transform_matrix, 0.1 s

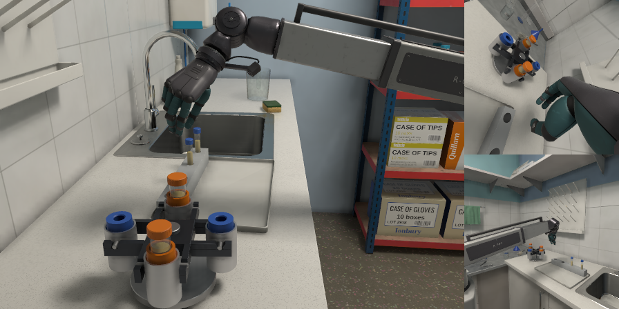R 811 20 215, 32 -13 -94, 44 90 2, 29, tips 15 25 122, 23 69 123, 6 69 123, -9 31 78, -18 32 70. Base. Camera 691 819 465, 2 -93 -37, -100 -2 0
matrix: -0.838 0.441 0.322 0.811 0.420 0.897 -0.135 0.020 -0.349 0.023 -0.937 0.215; gripper: 0.029; thumb: 0.015 0.025 0.122; index: 0.023 0.069 0.123; middle: 0.006 0.069 0.123; ring: -0.009 0.031 0.078; little: -0.018 0.032 0.070
base: 0.000 0.000 0.000

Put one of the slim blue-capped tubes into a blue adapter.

matrix: -0.819 0.479 0.316 0.815 0.453 0.877 -0.157 -0.038 -0.353 0.015 -0.936 0.214; gripper: 0.028; thumb: 0.015 0.026 0.122; index: 0.023 0.070 0.123
